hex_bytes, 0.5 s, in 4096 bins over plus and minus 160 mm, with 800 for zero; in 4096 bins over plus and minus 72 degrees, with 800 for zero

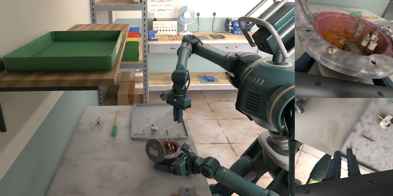R 138 586 1115, -1 100 0, -68 0 74, 13. L 70 679 926, -73 29 61, 64 -2 77, 99. Base. Camera 703, 0 39 92, 100 1 0

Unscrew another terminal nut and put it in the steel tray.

CEE56B5FC8097F8863E0D800800800800800800312800800800
